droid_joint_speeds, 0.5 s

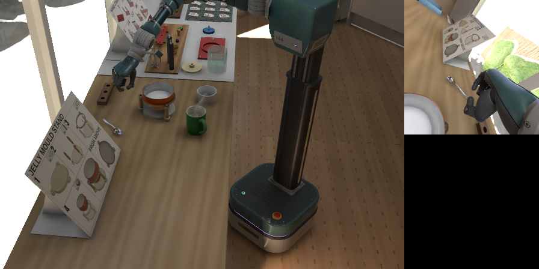R joints 86 74 -106 90 71 -20 22, 611 -389 123, 24 4 -97, 96 15 24, 8, tips 17 30 105, 18 63 106, 6 43 74, -10 40 66, -22 39 59. Torso joints 762. Base. Camera 1513 923 1168, -56 -54 -63, -70 71 2

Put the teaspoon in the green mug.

[-0.20, -0.78, -0.01, -1.28, 0.85, -0.23, -0.50, 0.89, 0.000, 0.000, 0.000, 0.000, 0.000, 0.000, 0.000, 0.000, 0.000, 0.000, 0.000, 0.000, 0.000, 0.000, 0.000, 0.001, 0.000, 0.000, 0.000]
